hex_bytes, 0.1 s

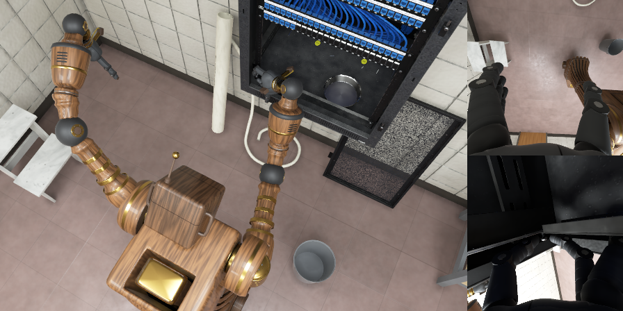R 52 1345 916, -47 62 63, 48 78 -40, 17, tips 0 -19 144, 23 101 131, 0 16 146, -23 102 129. L -547 1265 914, 0 100 0, 88 0 -48, 126, tips 0 76 145, 23 -74 147, 0 -74 147, -23 -74 147. Camera 2676, -3 92 40, 100 3 0

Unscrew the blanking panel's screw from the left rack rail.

800800800800800800FFF8008517C98007F38098007967AB800800800800800800800800800000800800800800800800800800800800800800
